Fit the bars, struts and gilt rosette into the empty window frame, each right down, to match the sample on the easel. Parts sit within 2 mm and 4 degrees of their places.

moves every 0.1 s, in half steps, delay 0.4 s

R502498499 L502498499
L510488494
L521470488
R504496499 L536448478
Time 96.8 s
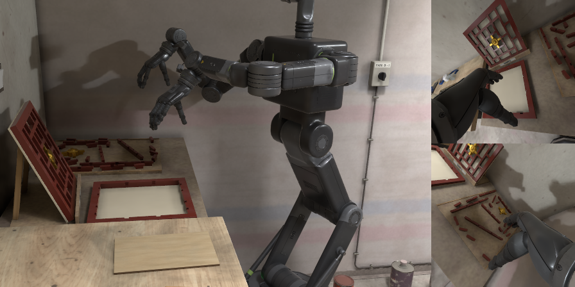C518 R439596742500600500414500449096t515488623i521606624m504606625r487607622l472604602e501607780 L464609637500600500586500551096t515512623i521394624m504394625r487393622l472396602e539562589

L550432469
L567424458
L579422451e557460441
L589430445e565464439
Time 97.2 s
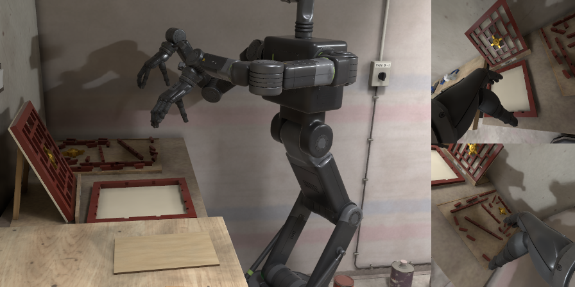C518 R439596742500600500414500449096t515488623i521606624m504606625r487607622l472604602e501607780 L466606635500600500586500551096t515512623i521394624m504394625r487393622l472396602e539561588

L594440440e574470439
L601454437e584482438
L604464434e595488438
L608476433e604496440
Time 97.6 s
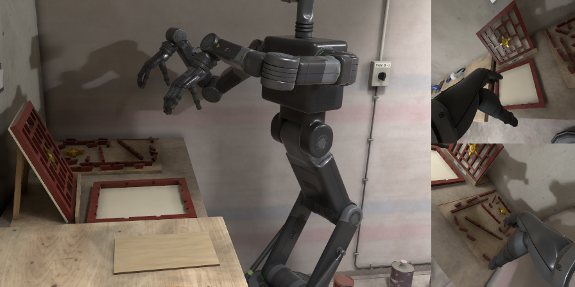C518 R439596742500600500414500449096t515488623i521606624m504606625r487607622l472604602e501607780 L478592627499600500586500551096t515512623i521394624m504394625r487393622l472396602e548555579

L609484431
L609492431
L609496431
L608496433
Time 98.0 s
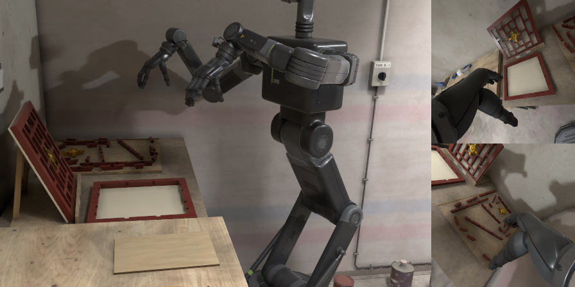C518 R439596742500600500414500449096t515488623i521606624m504606625r487607622l472604602e501607780 L497584615499600500586501551096t515512623i521394624m504394625r487393622l472396602e564550567

L606494432
L597490438
L580488449
L558486462
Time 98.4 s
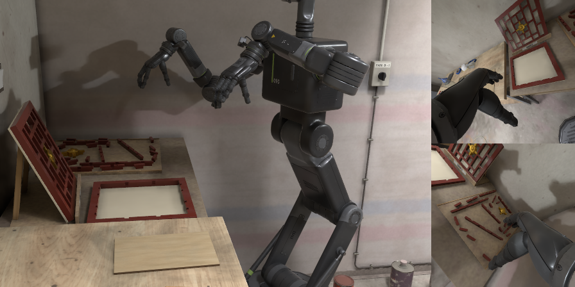C518 R439596742500600500414500449096t515488623i521606624m504606625r487607622l472604602e501607780 L518582602499600500586501551096t515512623i521394624m504394625r487393622l472396602e587552557

L539488474
L522492485
hold
hold
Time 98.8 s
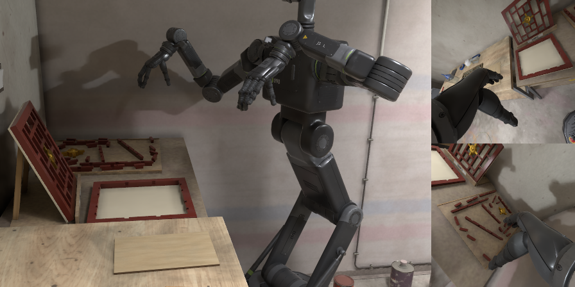C518 R440596742500600500414500449096t515488623i521606624m504606625r487607622l472604602e501607780 L535581591499600500586500551096t515512623i521394624m504394625r487393622l472396602e613555555

hold
R500498500 L500498498
hold
B503500502
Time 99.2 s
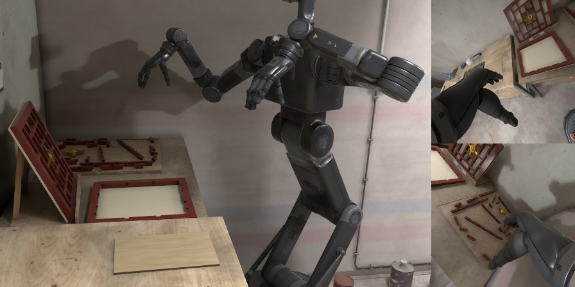C518 R440596742500600500414500449096t515488623i521606624m504606625r487607622l472604602e501607780 L539579588500600500586500551096t515512623i521394624m504394625r487393622l472396602e622555556

B512500508
B525500517
B538501526
B548501533
B555502537
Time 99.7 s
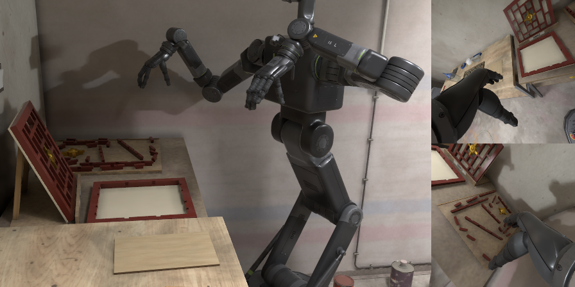C518 R440595742500600500414500449096t515488623i521606624m504606625r487607622l472604602e501607780 L539579588500600500586500551096t515512623i521394624m504394625r487393622l472396602e621555556

B560502541
B561502541
B560502541
B555502538
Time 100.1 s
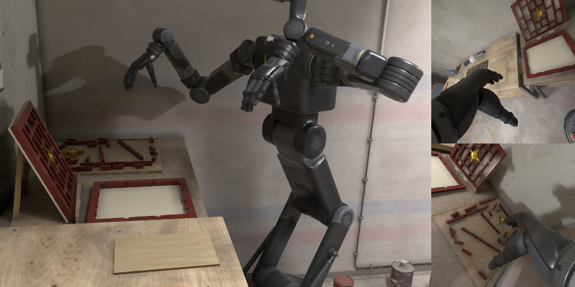C518 R424596725500600500417500444096t515488623i521606624m504606625r487607622l472604602e483606767 L534579579500600500583500556096t515512623i521394624m504394625r487393622l472396602e618555551

B548501533
B539501526
B527501518
B514500510
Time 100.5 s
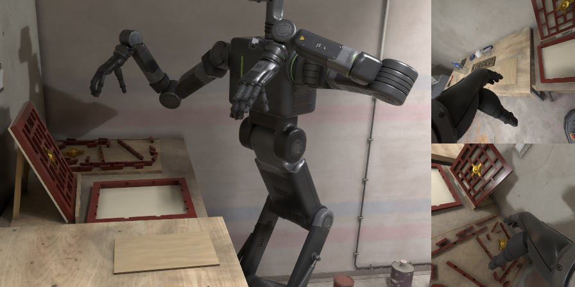C518 R400596692500600500425500434096t515488623i521606624m504606625r487607622l472604602e453607741 L526579560500600500575500566096t515512623i521394624m504394625r487393622l472396602e613555543

hold
hold
hold
hold
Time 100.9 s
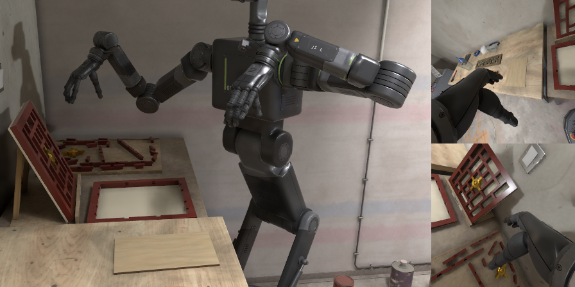C518 R385596668500600500430500428096t515488623i521606624m504606625r487607622l472604602e436607722 L521580546500600500570500572096t515512623i521394624m504394625r487393622l472396602e610555537

hold
hold
hold
hold
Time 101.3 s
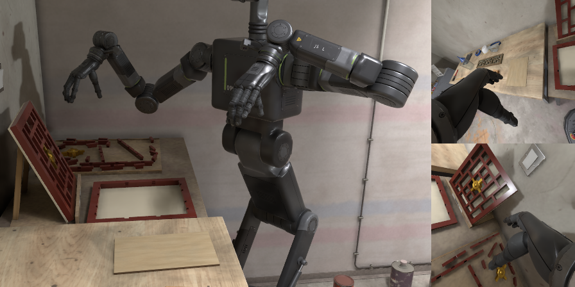C518 R386595668500600500431500428096t515488623i521606624m504606625r487607622l472604602e434607721 L523579547500600500569500572096t515512623i521394624m504394625r487393622l472396602e610555537

hold
R502502501 L502502501e498506499
R501514498e501508510 L501514498e493528496
R499530497e500520516 L499530497e489550494
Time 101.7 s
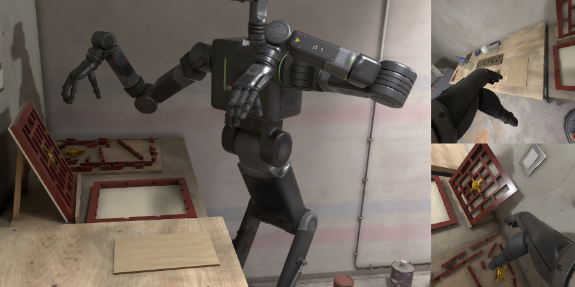C518 R385596667500600500431500428096t515488623i521606624m504606625r487607622l472604602e434607721 L522579546500600500569500572096t515512623i521394624m504394625r487393622l472396602e610555537

R501546498e502534517 L501546498e489566494
R500558500e506546515 L500558500e491572495
R500556500e505546512 L500558500e491568495
R500552500e502544508 L498554499e491564495
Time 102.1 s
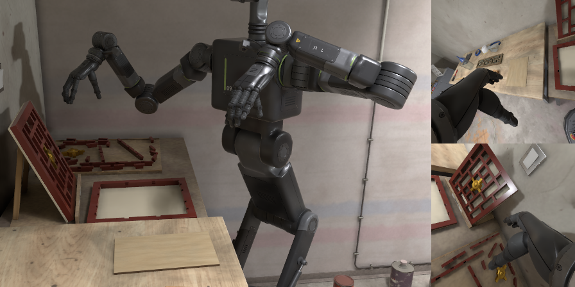C518 R385597668500600500431500428096t515488623i521606624m504606625r487607622l472604602e435607722 L522580546500600500569500572096t515512623i521394624m504394625r487393622l472396602e610557537

R501546498e499542506 L499548497e492560493
R501548498e499544506 L501548498e492560493
R499546497e497544505 L501546498e490560493
R501548498e497544505 L500548500e489562492
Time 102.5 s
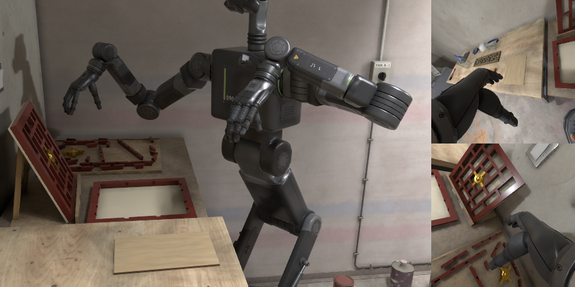C518 R385607668500600500431500428096t515488623i521606624m504606625r487607622l472604602e436615725 L522591546500600500569500572096t515512623i521394624m504394625r487393622l472396602e608570536

R501546498e497544505 L500548500e487564491
R500542500e495542504 L501544498e485562490
R500530500e491534504 L501532498e482558488
R500514500e493516505 Le482538490
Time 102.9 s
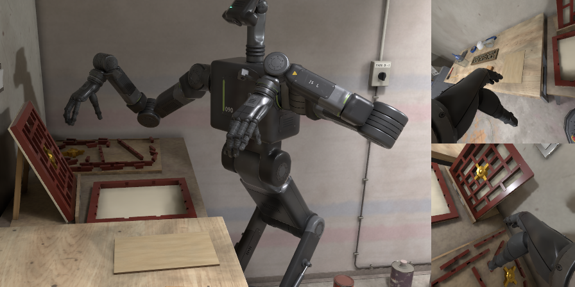C518 R385617667500600500431500428096t515488623i521606624m504606625r487607622l472604602e436624726 L522600546500600500569500572096t515512623i521394624m504394625r487393622l472396602e607582535

hold
hold
hold
hold
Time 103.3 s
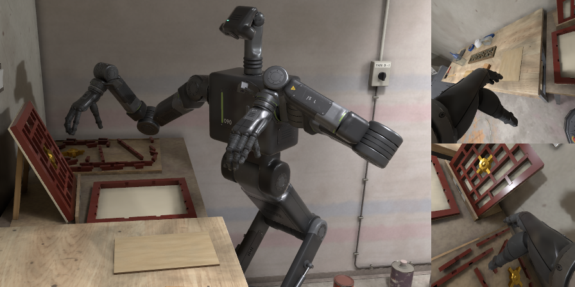C518 R385625668500600500431500428096t515488623i521606624m504606625r487607622l472604602e435632727 L522609546500600500569500572096t515512623i521394624m504394625r487393622l472396602e604594533

hold
E495498
E474493
E442484
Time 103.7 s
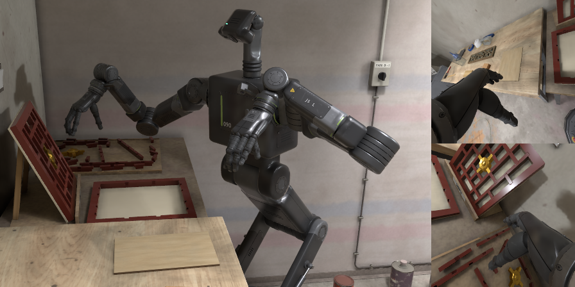C518 R385625668500600500431500428096t515488623i521606624m504606625r487607622l472604602e434632728 L522609546500600500569500572096t515512623i521394624m504394625r487393622l472396602e603596532

E412476
E397471
E404473
E431480
hold
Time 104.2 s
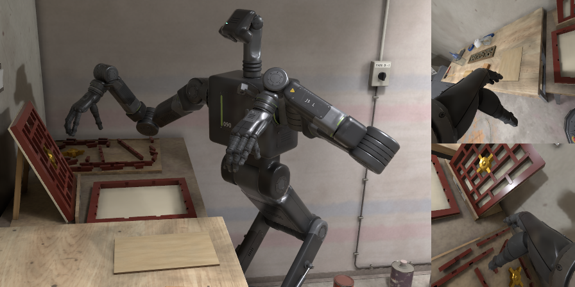C518 R385625668500600500431500428096t515488623i521606624m504606625r487607622l472604602e434632728 L522609546500600500569500572096t515512623i521394624m504394625r487393622l472396602e603596532

hold
hold
hold
hold
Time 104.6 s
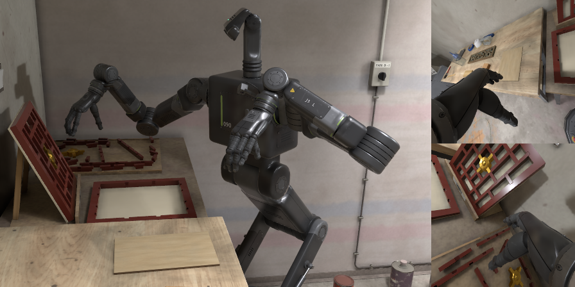C518 R385626668500600500431500428096t515488623i521606624m504606625r487607622l472604602e434632728 L522609546500600500569500572096t515512623i521394624m504394625r487393622l472396602e603596532

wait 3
Ri501500500r500487501l500497502
Ri502500500m501500500r500460494l502476507
Ri502500500m502500500r502439468l506444494
Rm502500500r503450451l507440465
Rr502476457l504463454
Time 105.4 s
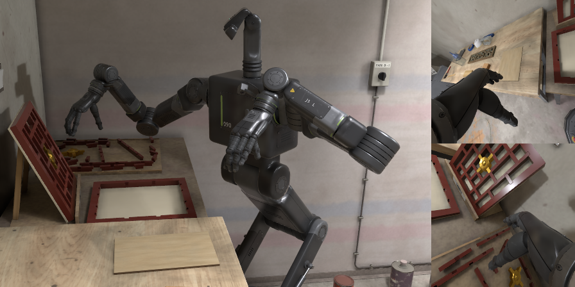C518 R385626668500600500431500428096t515488623i521606624m504606625r487607622l472604602e434633728 L522609546500600500569500572096t515512623i521394624m504394625r487393622l472396602e603596532

Rr501495479l501492468
Rl500501486
Rt500501500i500497501m500499500r500501495l501501494
R507498516t500506501i500490501m500493500r500501495e511496518
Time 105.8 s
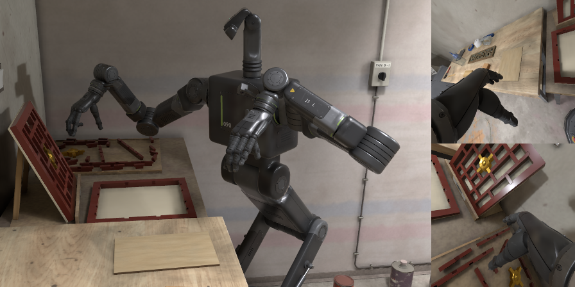C518 R385626668500600500431500428096t515488623i523606624m506606625r489544592l477547595e434633728 L522609546500600500569500572096t515512623i521394624m504394625r487393622l472396602e603596532

R517496539500502500500t500511501i500486501m500488500e527494539
R528492571500504500500t500514501i501488500m500488500e544494555
R539488595500506500500t500513500i501489500m500488500e558498560
R546486614500510500500t500512500i500489500m500488500e572500566
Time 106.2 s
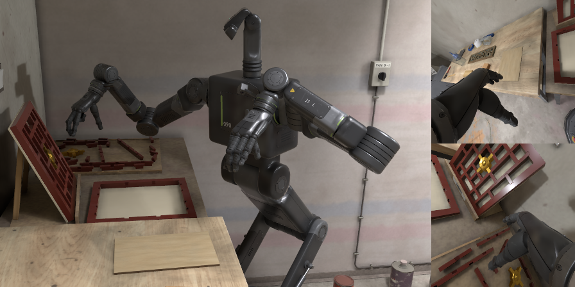C518 R385626668500600500431500428096t515488623i523605624m506606625r490539570l479539561e434633728 L522609546500600500569500572096t515512623i521394624m504394625r487393622l472396602e603596532

R550486626500514500500t500513500i500489500m500488500e584498567
R551492632502516498500t500513500i500489500m500488500e596494569
R553502634502516498500t500511500i500488500m500488500e612490566
R550522628502518498500t500509500i500494500m500488500e630488562
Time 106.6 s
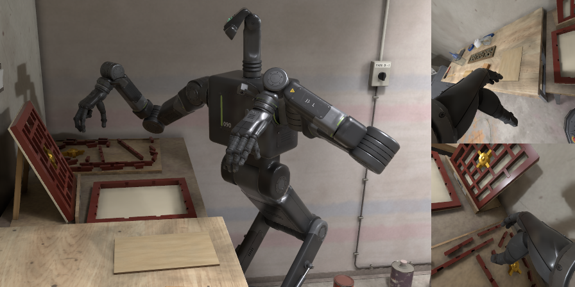C518 R390625680500600499429499430072t515503624i524589626m506592625r490540566l479539559e442632737 L522609546500600500569500572096t515512623i521394624m504394625r487393622l472396602e603596532

R548542624502518500500t500507500i500494500m500495500e640500545 L500500498
R542570607502516500500t500503500m500496500e627524514
R533598587502514500500t500499500i500498500m500499500
R522612557502510498500t501508498i499495498m500494498r500500499l500500499
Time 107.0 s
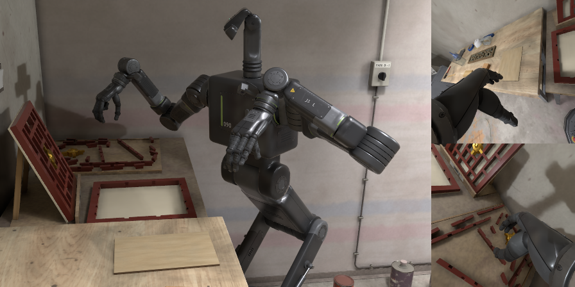C518 R400623705500600499422499437042t515518624i524574626m506576625r490540566l479539559e460632749 L522609546500600500569500572096t515512623i521394624m504394625r487393622l472396602e603596532

R511610532t500501500i500499500m500499500r500501500l500500501
R504590512500502500500t500507499i500497499m500497499r500500499l500500499
R500564502t499498501i500503501m500502501r500500501l500500501
R500534498
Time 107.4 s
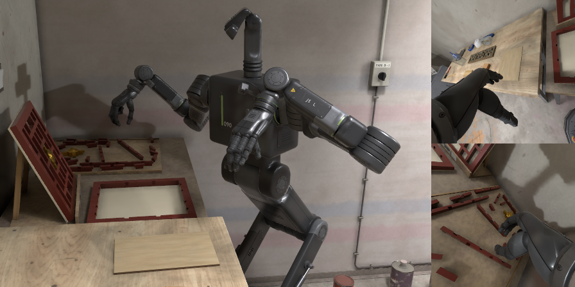C518 R408636727499600500416499446030t515523624i524568626m506569625r490540566l479539559e485636753 L522609546500600500569500572096t515512623i521394624m504394625r487393622l472396602e603596532

hold
R500502498
Rr500500499
hold
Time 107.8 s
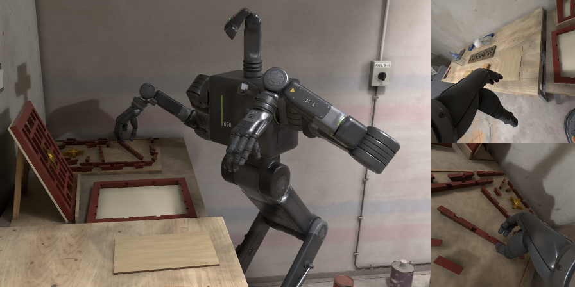C518 R410654731500600499414500448023t515528624i524566625m506566625r490540566l479539559e495643748 L522609546500600500569500572096t515512623i521394624m504394625r487393622l472396602e603596532

hold
hold
R498498498
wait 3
R498512498t500505500i500495500m500496500
R498526498502500500500t500506500i500494500m500495500
R498528498t500506500i500494500m500495500
R498516500t500505500i500494500m500495500
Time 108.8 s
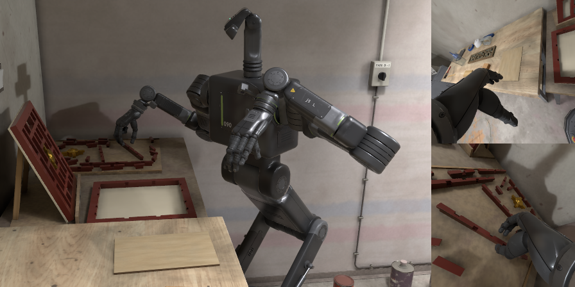C518 R410656731500600500414500448028t515526625i523569626m506568625r490540566l479539560e496644747 L522609546500600500569500572096t515512623i521394624m504394625r487393622l472396602e603596532

Rt500505500i500494500m500495500
Rt500505500i500494500m500495500
Rt500505500i500494500m500495500
Rt500502499i500497499m500499499
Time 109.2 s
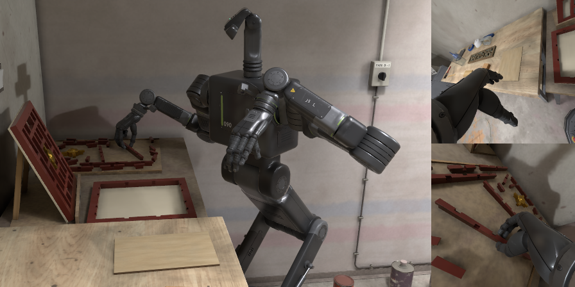C518 R409660731500600500414500448016t515532625i523562626m506563625r490540566l479539560e497645746 L522609546500600500569500572096t515512623i521394624m504394625r487393622l472396602e603596532

Rt501507497i499496498m500498498l500500499
R500500498t501512495i499494497m500496497r500500497l501500497
Rt502515495i499493497m500494498
Rr500500497l501501497
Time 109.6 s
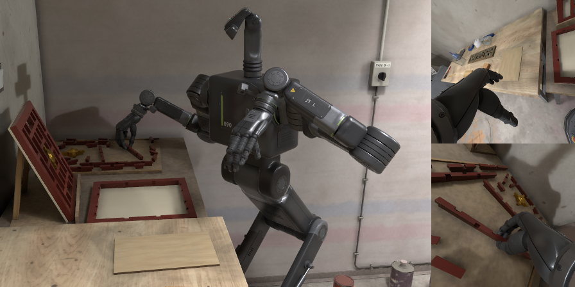C518 R409660731500600500414500448009t515534625i524558627m506558626r490540566l479539560e497645746 L522609546500600500569500572096t515512623i521394624m504394625r487393622l472396602e603596532

R500494498r500500497l501500497
R500486498l500500498
R500472498r500500497l500500498
R500458492
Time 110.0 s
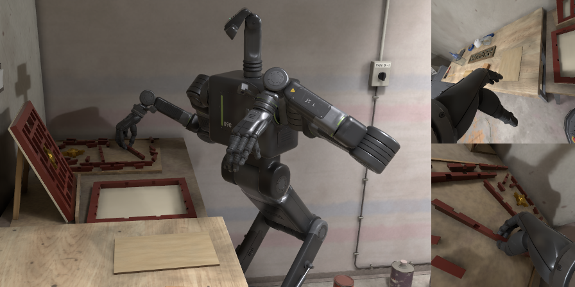C518 R409661731500600500414500448007t515535624i524557625m506558625r490540563l479539557e497645746 L522609546500600500569500572096t515512623i521394624m504394625r487393622l472396602e603596532

R505444464500490500500m499494497r500501497l500501498
R514440429500478498500
R520450397500468498500
R526462377500462496500r500501498l500501498
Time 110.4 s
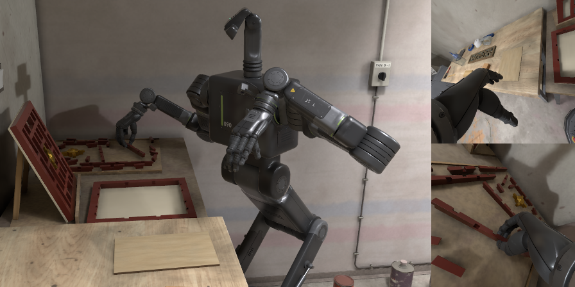C518 R410658731500600500414500448007t515535624i524557625m506558625r490540560l479540554e497645747 L522609546500600500569500572096t515512623i521394624m504394625r487393622l472396602e603596532

R529474367500458496500
R529480365500456496500
R529486365500456498500r499502499
R529490365500456498500
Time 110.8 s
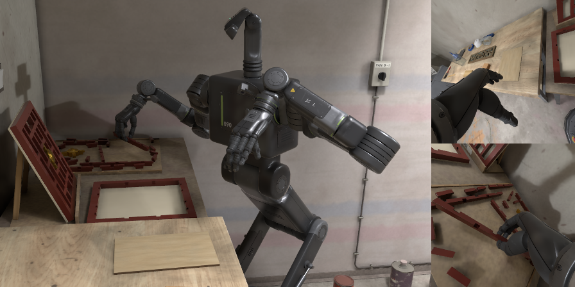C518 R412647717500600501423501436007t515535624i524557625m506558625r490541558l479541553e492641750 L522609546500600500569500572096t515512623i521394624m504394625r487393622l472396602e603596532

R529494363500458498500
R529496363500458496500
R529498363500458496500
R529500365500456498500
